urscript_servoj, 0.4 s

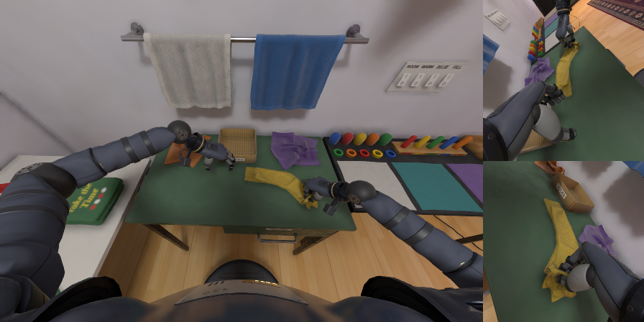R joints -4 59 -21 116 51 -47 -1, 420 -278 833, 0 0 -100, 83 56 0, 2, tips 15 36 125, 20 52 126, 4 53 126, -13 47 122, -28 49 109. L joints 65 42 -79 97 91 -55 -36, 502 87 923, 0 0 -100, -14 99 0, 64, tips 15 -7 124, 21 -86 125, 4 -86 126, -13 -86 121, -28 -89 109. Torso joints 752. Base. Head 0 52. Camera 125 0 1456, 62 0 -79, 0 -100 0
servoj([-0.0684, 1.0287, -0.3726, 2.0270, 0.8947, -0.8147, -0.0139]) # right
rq_move(250) # right
set_thumb([0.015, 0.036, 0.125]) # right
set_index([0.020, 0.052, 0.126]) # right
set_middle([0.004, 0.053, 0.126]) # right
set_ring([-0.013, 0.047, 0.122]) # right
set_little([-0.028, 0.049, 0.109]) # right
servoj([1.1258, 0.7311, -1.3719, 1.6922, 1.5947, -0.9553, -0.6216]) # left
rq_move(85) # left
set_thumb([0.015, -0.007, 0.124]) # left
set_index([0.021, -0.086, 0.125]) # left
set_middle([0.004, -0.086, 0.126]) # left
set_ring([-0.013, -0.086, 0.121]) # left
set_little([-0.028, -0.089, 0.109]) # left
set_torso([0.752])
set_base([0.000, 0.000, 0.0000])
set_head([-0.0007, 0.9075])

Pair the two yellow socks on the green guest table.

servoj([0.0335, 1.0497, -0.3822, 2.0602, 0.9801, -0.9001, -0.0450]) # right
rq_move(255) # right
set_thumb([0.020, 0.074, 0.105]) # right
set_index([0.019, 0.030, 0.116]) # right
set_middle([0.005, 0.042, 0.120]) # right
set_ring([-0.013, 0.048, 0.121]) # right
set_index([0.021, -0.087, 0.125]) # left
set_ring([-0.013, -0.087, 0.121]) # left
set_little([-0.027, -0.088, 0.109]) # left
set_base([0.000, 0.000, 0.0001])
set_head([0.0012, 0.9067])
